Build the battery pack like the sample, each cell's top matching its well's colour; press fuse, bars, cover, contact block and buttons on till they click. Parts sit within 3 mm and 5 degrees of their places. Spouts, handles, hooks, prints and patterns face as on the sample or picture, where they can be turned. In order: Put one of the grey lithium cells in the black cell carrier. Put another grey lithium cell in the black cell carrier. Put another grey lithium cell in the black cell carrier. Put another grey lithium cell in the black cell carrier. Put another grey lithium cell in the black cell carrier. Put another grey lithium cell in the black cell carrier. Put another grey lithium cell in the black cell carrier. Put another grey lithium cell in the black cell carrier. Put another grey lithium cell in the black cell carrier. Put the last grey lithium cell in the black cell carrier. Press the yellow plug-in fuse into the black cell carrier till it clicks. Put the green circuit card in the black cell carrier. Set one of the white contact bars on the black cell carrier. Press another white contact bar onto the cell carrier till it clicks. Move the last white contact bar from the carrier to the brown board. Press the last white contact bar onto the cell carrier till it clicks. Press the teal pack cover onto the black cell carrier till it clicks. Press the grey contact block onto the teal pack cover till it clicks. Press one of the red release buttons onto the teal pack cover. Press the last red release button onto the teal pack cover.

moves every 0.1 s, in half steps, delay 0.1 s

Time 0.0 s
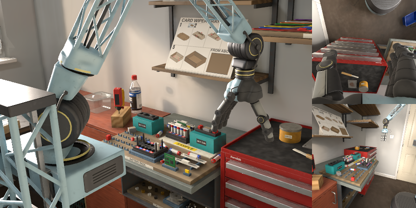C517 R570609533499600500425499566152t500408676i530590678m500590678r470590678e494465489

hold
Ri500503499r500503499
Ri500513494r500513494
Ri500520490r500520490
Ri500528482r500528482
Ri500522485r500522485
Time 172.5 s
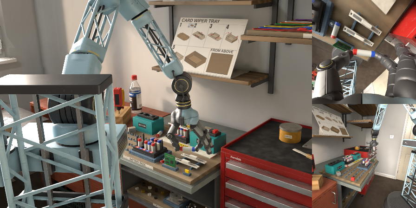C517 R530656603506600499594494467059t500457676i530595676m500539678r470595676e463489604

R533548451502558505500
R526564463501544503500
R517572474500530500500e557556523
R507564488500516500500e546548519
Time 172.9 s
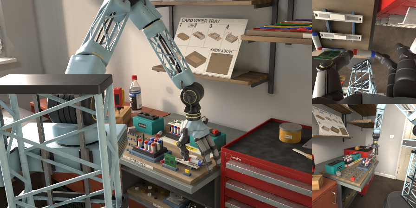C517 R537666592502600498572497431059t500457676i530595676m500539678r470595676e475499608

R502546496t500514497m500479495e533534509
R500524500t500505499m500493499e516516504
R500508500t500499500m500501500e506506500
Re503500499
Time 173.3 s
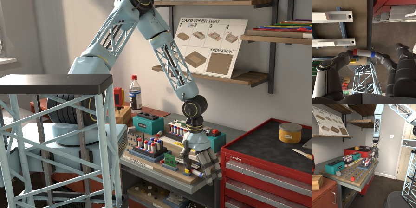C517 R538677591501600497567497426059t500457676i530595676m500539678r470595676e482507611

Rt500499500
R500502500500500500500t500498500m500499500
Rt500496500m500502500
Rt500492500i500510495m500507500r500510495
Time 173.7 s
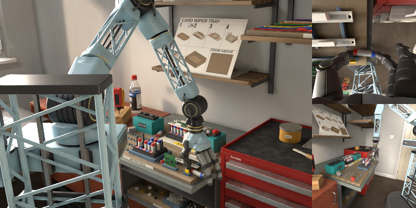C517 R538677591501600498567498426063t500456675i530595676m500542678r470595676e483507611

R497500501t500490501i500517491m500509500r500517491
R497500501t500489501i500517490m500506500r500520488
Rt500491501i500516489m500502500r500516489
R501492498t500501500i500516488m500497500r500515488
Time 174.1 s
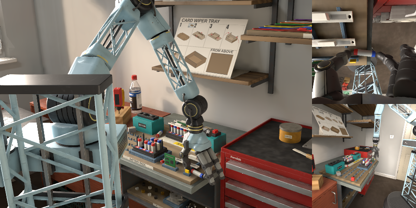C517 R538677591501600498567498426076t500450676i530609669m500549678r470609669e483506611

R507464494499502502500t500508500m500493500r500511491
R513442488500510504500t500511500m500490500
R515442484502522512500t500512500m500488500
R515460484501536518500t500511500m500488500e504500500
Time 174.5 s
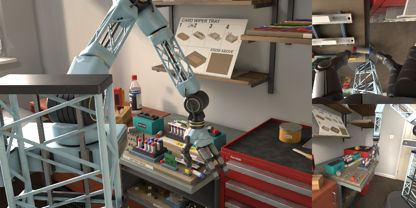C517 R539670590500600498565499424068t500452676i530624658m500544678r470624657e480502609

R515480489503548525500t500512500m500488500e526520504
R513494490503556529500t500512500m500488500e549532501
R509504489504560532500t500512500m500495500e565536494
R507508492506562533500t500506500m500495500e572536486
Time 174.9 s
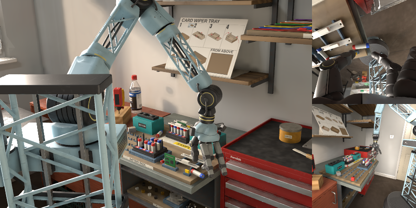C517 R541664587483599503535509407042t500465676i530624657m500530678r470625657e485505609

R505514493506562533500m500499500
R505516493506562533500t500505498i500498501m500490497r500498502
R505516493506560533500t500503500i500500499m500498500r500501500
R503516493506560533500t500506498i500499501m500493498r500499501
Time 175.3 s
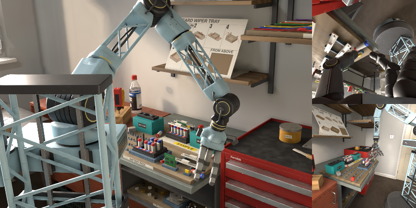C517 R542667586465592518487515402030t500471676i530624658m500525678r470625657e501513605

R503518493504560532500t500499500i500502499m500503501r500500499e571538468
R503518493505560530500t500499500m500502501e565536468
R502518494506556528500t500499501r500504497e562534465
R502516494505550526500r500505496e553528465
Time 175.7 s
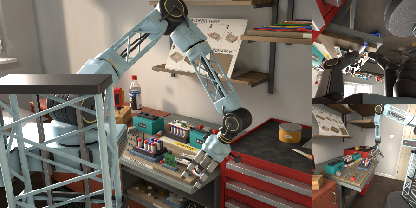C517 R543670585458582538443509418025t500474675i530625657m500523677r470621661e515520599

R502512494503538519500
R502508496504526512500r500501499
R501504498
R500502500501504503500
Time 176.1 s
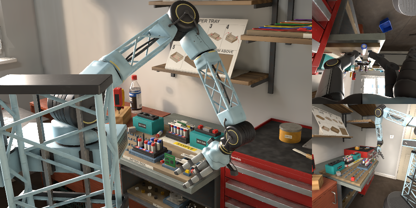C517 R543672585460575553421500439026t500474676i530624658m500524678r470625657e524524593

hold
hold
hold
R500510500500498500500
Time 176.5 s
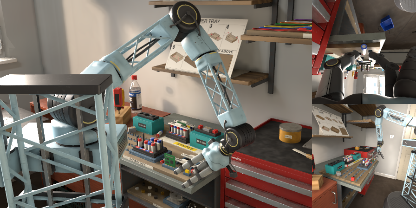C517 R543673585460574554420499440026t500474676i530624658m500524678r470624657e525525592

R500522500
R502526501
R503522499498500499500t500502500m500498500
R501516498t500505500m500495500
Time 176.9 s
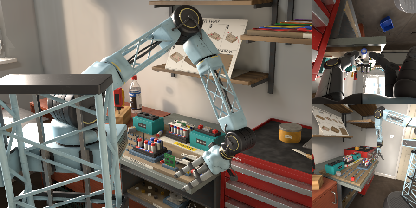C517 R544677585459574553420499440026t500474676i530624658m500524678r470624657e527528593

Rt500505500
R500502500t500505500m500495500
Rt500505500m500495500
Rt500505500m500495500
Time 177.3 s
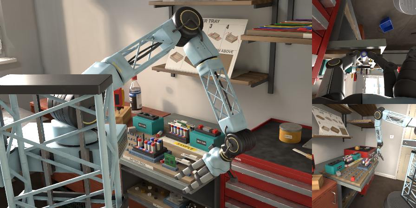C517 R544679584459575553420499440016t500479676i530624658m500519678r470624657e527530593

Rt500503499m500495498
Rt500508496i500497502m500486494r500496504
Rt500514494i500493505m500476489r500493506
R499494502t500516493i500491508m500475488r500493506
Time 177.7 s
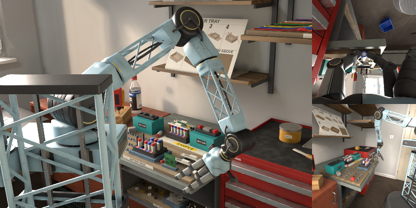C517 R544678585459575553420499440013t500481676i530621660m500517678r470623659e527530593

R497468501502498501500t500516493i500493506m500474488r500492506e486476503
R497438503503496499500i500495503r500492506e471450501
R487422510508486490500t500516493i500495503r500492506e464432494
R476418523518476483500i500497502r500492505e459424490
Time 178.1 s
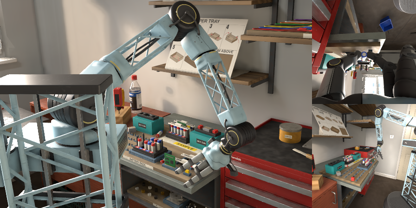C517 R543670585459574553422501438011t500481675i530609669m500517678r470613666e524524593

R467428534527464476500r500492505e459432490
R460442540531456472500
R457454543534454470500i500503498r500493504
R457458543534454469500
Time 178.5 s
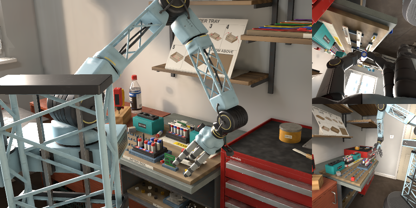C517 R535655593458571556444528422011t500482675i530605672m500517678r470605671e515509591

R457464543534454469500
R457464543534452469500r500496502
R456466545534452469500e468468498
R456468545535454467500e468470500
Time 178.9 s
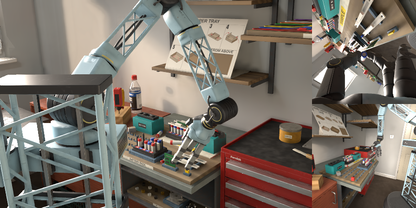C517 R526647602454567558483558420011t500482675i530605672m500517678r470600674e509500588

R456468545534454469500r500497501
R457470541532454468500
R457470541532454468500
R457472543534452469500r500498501
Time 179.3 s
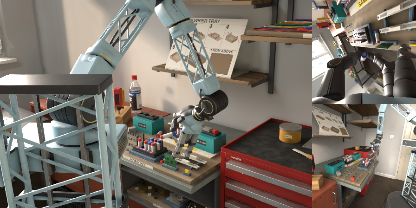C517 R516641611450564558525575439011t500482675i530605672m500517678r470596676e502494587

R455478542534452469500
R457484543534454469500
R455488542536454469500e477490508
R456492540536454469500
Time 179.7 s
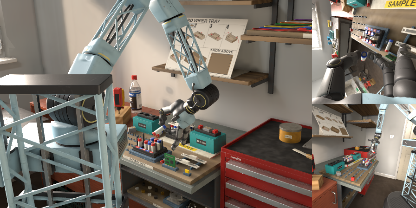C517 R506636620445562556559576474011t500482675i530605672m500517678r470595677e496489586

R456496540536454469500
R456498540536454469500
R454502540536454469500
R452506539536454469500
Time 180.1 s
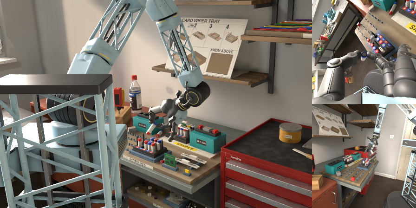C517 R496636629440560552577561518011t500482675i530605672m500517678r470594677e492488588

R452516539535454471500
R450526538535452471500e487520532
R451540536535452473500e491530539
R457550537535452473500
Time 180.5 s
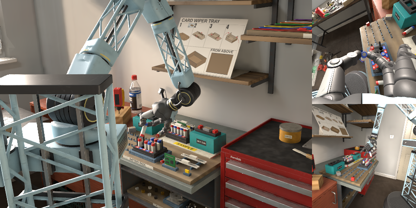C517 R486640637435560546574534559011t500482675i530605672m500517678r470594677e489490593

R472554536532454474500
R488556534529458477500
R503548529523468481500
R514536523515478484500
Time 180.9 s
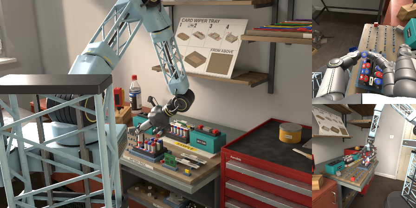C517 R480652644432562538553506585011t500482675i530605672m500517678r470594677e490499601

R512516513508490490500
hold
R501500498
R501500498
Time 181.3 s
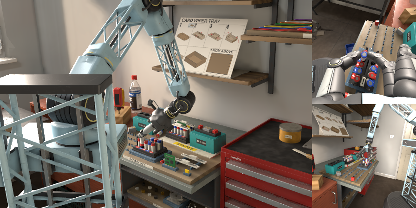C517 R482655647432564537547499588011t500482675i530605672m500517678r470594677e491503604

hold
hold
hold
R500502500501498498500
R502504501502498496500
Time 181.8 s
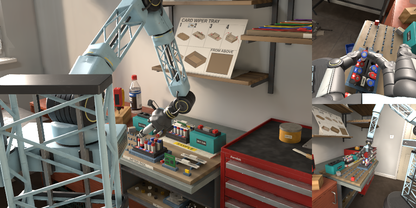C517 R482655647433564537547499588011t500482675i530605672m500517678r470594677e491503604

R502506501502498496500
R502506501
R500508500501500498500
R500510500
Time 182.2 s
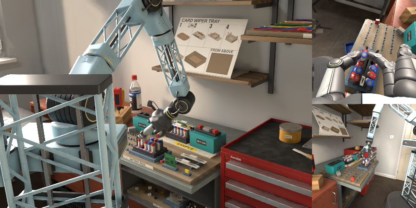C517 R482657647433565536546497589011t500482675i530605672m500517678r470594677e491503604

R500510500
R502510501
R500510500
R500510500e496510509
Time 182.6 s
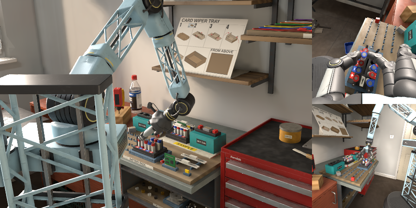C517 R483659647434565537546497589011t500482675i530605672m500517678r470594677e492505605

R500510500e496510509
R498510499
R498510499
R500510500
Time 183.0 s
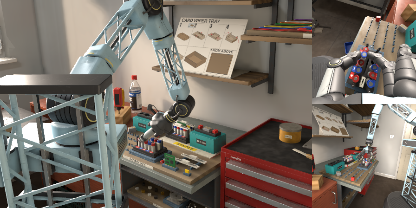C517 R482661647434565537546497589011t500482675i530605672m500517678r470594677e492507607

R500510500
R500508500
hold
R500502500
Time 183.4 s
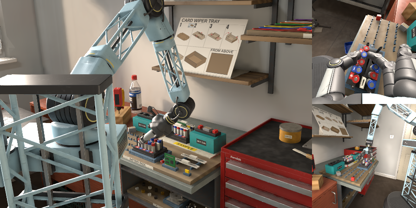C517 R482663647434565537546497589011t500482675i530605672m500517678r470594677e492508607

hold
hold
Rt500512496i500502499m500480492
Rt500504499i500501500m500493498
Rt500499500m500501500
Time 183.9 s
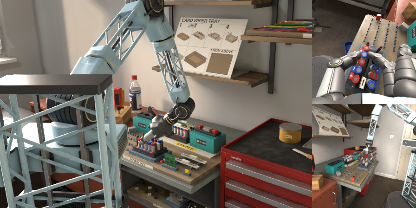C517 R482664647434565537546496589012t500482675i530605672m500517678r470594677e492509607

hold
Rt500499499
Rm500500499
Rt500497500i500502499m500502500r500502499
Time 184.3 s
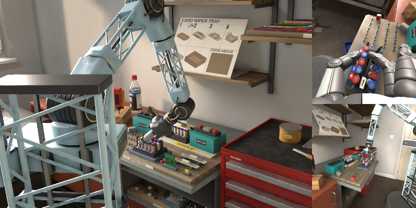C517 R482664647434565537546496589016t500480675i530605672m500519678r470594677e492509608

Rt500497500m500503500
R500494500
R502468501500502500500i500508494r500513493
R503442503497506501500t500498500i500509493m500502500r500519489
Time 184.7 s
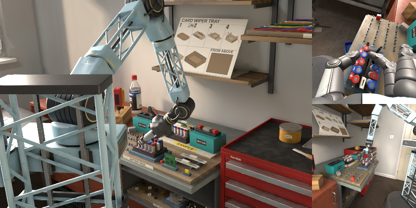C517 R482663647434565537546496589021t500477675i530606671m500521678r470596676e492508607

R506438511490520504500t500495501i500510493m500505500r500519488
R509454521481532510500t500491501i500512490m500508500r500516489
R514474529475544514500t500489500i500510492m500511500r500512491
R516488535471554514500t500488500i500507494m500512500e472482499
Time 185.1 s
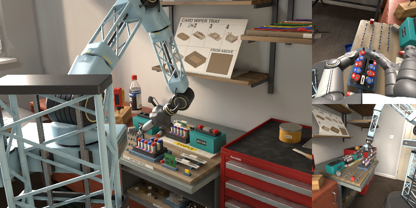C517 R484653649437566540555502583026t500474676i530616665m500524678r470614666e488499602

R519498538469558513500t500487500m500512500r500504497e470486505
R518504540469558513500t500487500m500512500e472490506
R519508538471560514500t500487500i500501499m500512500e472492506
R519508538471560514500
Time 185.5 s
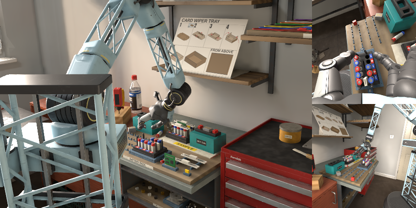C517 R487651656447570548581525553053t500461676i530624658m500538678r470624658e482496602

R518510540469558513500t500494500r500502498
R518510540469558513500
R518512540469558511500
R519510538471556512500
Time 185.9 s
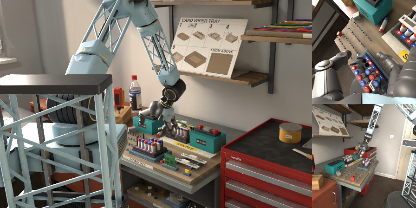C517 R492654666463578550590543500073t500451676i530625657m500547678r470623659e476495604

R517510537474552511500
R518510535475548509500
R517510533475544509500e462512524
R515508532477542510500e450520532
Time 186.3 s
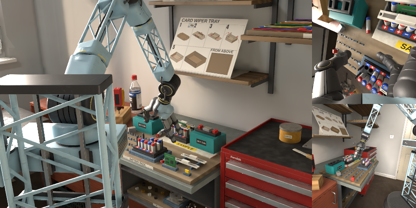C517 R497656674475585545578546457074t500450676i530625657m500548678r470623659e470496607

R513510531477542510500e447524535
R513510531477544508500e452526532
R514510529479544509500e457530532
R515512532479542509500e451540536
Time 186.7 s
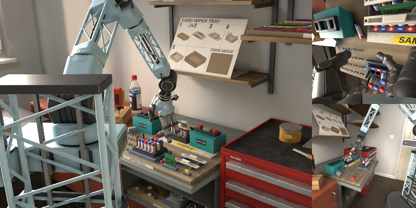C517 R500658680481591536556540428074t500450676i530625657m500548678r470623659e460501614

R513514531477542510500e436556547
R511514532477544510500e438562546
R510516534477546510500r500503497e456562540
R510520534477548510500e470562536
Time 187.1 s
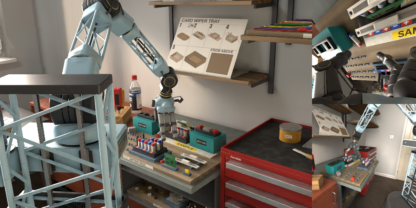C517 R503661687484595526527529408074t500450676i530625657m500548678r470623659e448511623

R505522535478550513500e478564534
R495526539478552513500
R489530543478552513500
R486528540480544511500
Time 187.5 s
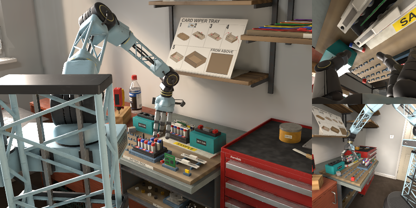C517 R503666694483598514490513401074t500450676i530625657m500548678r470622659e442526630

R485524531485534509500
R490514520491522505500
hold
hold
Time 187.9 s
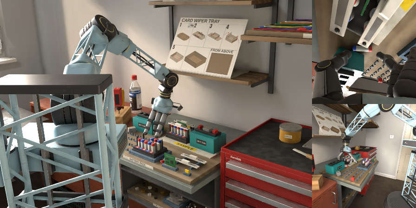C517 R500671701480598507464499407074t500450676i530625657m500548678r470622659e442537635

R500498500
hold
hold
hold
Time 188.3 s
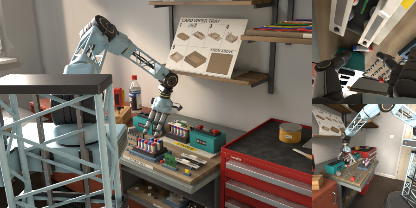C517 R500671701480598507463499407074t500450676i530625657m500548678r470622659e442537635

R502510501
R501520503
R501526503
R502524501t500502500m500498500r500502498
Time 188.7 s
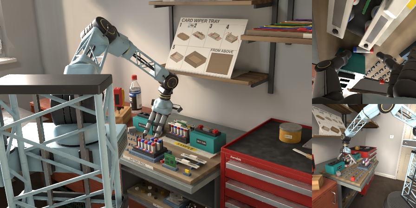C517 R500674702480598507463499407074t500450676i530625657m500548678r470622659e442538635

R501516498t500505500m500495500
R500508500
Rt500505500m500495500
R500500500501500498500t500505500m500495500
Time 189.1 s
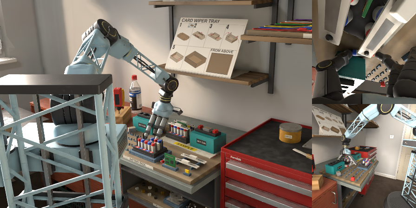C517 R501677702480598507463499407066t500454676i530625657m500544678r470621660e443541636

Rt500505500m500495500
Rt500501500m500495500
Rt500506499i500498502m500491498r500502498
Rt500513498i500493506m500480496r500499501
R500494500t500519496m500472493r500495504
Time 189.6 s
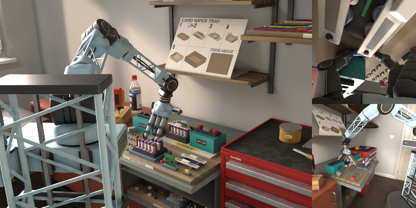C517 R501677702481598507463500407061t500456676i530625657m500541678r470621660e443541636

R501466498i500493506m500474493r500492506
R503438493500498500500t500520496i500492506m500472493r500491506e488458487
R507424473500492500500i500492506r500492506e488446482
R510428448499484502500i500492506r500492505e494438478
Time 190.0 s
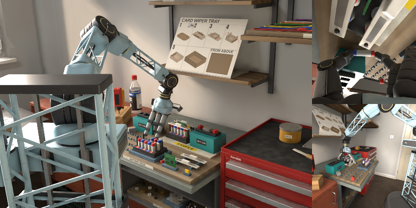C517 R501670701481598508464500407059t500458676i530616664m500540678r470613666e442536634

R518438419497474503500i500492505r500492505e504434474
R525450396497468503500r500496502e512434470
R532464384497464501500i500497502r500495503e518442471
R536476379496462500500i500496502r500495502
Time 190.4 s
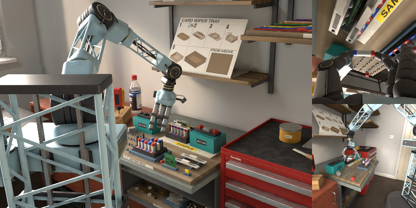C517 R505657685479598504480499402058t500458676i530606671m500540678r470604672e442522629

R541488378496462500500
R543496377497462501500
R543502377497462501500i500497501r500495502
R544506375497462501500i500496502e537478483
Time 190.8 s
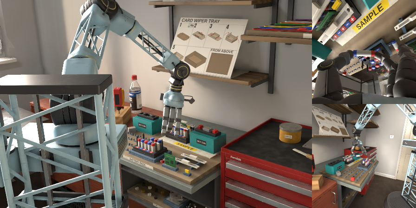C517 R513653660478598497508499400058t500458676i530602673m500540678r470599674e448511622

R543512377497464501500
R543512379500464500500i500496502
R545512378500464500500
R543514377498464499500
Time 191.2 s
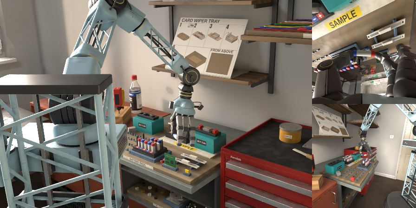C517 R523655634479597492535499406058t500458676i530598675m500540678r470595676e458506618

R542518381498464499500
R541522383501464498500i500498500e553494481
R539532388501468498500e559502483
R535542404500472500500
